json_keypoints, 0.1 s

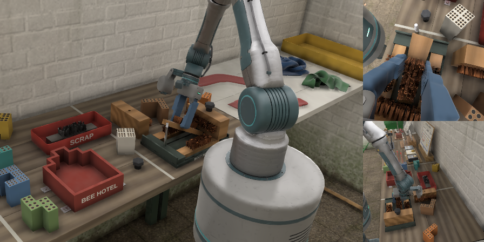R 424 -40 87, -16 46 -87, 99 5 -15, 39. Base. Camera -560 900 843, 62 -62 -48, -66 -75 11
{"arm": {"points": [442.2, -95.5, 192.2, 394.4, -41.2, 91.9, 452.6, -38.4, 83.0]}, "base": [0.0, 0.0, 0.000]}

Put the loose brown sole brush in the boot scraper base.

{"arm": {"points": [425.2, -92.0, 190.9, 393.5, -42.2, 83.7, 441.0, -39.3, 81.6]}, "base": [0.0, -0.1, 0.000]}
